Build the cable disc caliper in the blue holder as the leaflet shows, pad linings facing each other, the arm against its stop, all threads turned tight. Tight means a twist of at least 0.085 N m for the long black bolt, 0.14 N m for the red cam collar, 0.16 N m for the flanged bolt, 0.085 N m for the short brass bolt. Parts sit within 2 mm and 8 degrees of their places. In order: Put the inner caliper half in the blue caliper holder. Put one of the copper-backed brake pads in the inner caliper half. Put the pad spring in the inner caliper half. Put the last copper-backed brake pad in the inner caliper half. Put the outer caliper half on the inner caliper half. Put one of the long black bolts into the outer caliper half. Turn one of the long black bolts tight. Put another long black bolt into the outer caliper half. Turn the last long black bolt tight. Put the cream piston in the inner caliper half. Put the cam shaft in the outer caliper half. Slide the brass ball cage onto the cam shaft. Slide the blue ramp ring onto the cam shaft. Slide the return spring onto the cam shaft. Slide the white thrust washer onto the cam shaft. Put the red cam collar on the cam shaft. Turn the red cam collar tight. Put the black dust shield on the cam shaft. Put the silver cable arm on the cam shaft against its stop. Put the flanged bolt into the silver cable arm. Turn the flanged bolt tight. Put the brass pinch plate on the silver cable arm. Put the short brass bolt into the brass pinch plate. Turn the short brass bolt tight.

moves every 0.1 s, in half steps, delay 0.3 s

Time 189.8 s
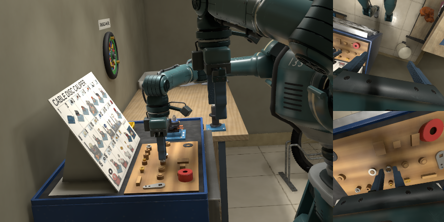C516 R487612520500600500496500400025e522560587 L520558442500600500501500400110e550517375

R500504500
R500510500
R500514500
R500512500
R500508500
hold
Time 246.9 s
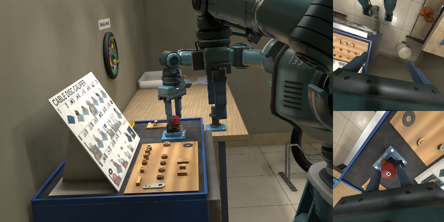C516 R497604589499600499441499419044e566556621 L520558442500600500501500400110e550517375

hold
R500478500
R501460494500496500500
R509460467500482500500
R520474434500466500500
R530490408500454500500
R532502395500446500497e467498488
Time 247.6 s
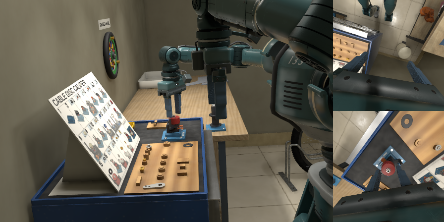C516 R497598588499600499443499418044e565555621 L520558442500600500501500400110e550517375

R532506398499448498500
R528506412499456498500
R521514438499468498500
R512524464498480501500
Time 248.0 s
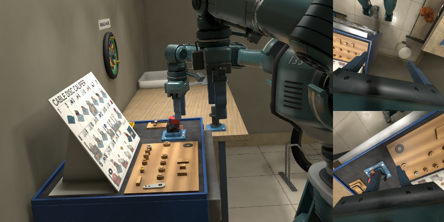C516 R503597568499600500476500403041e560555619 L520558442500600500501500400110e550516375

R504532483
R502534496500498500500
R500536500
R500538503
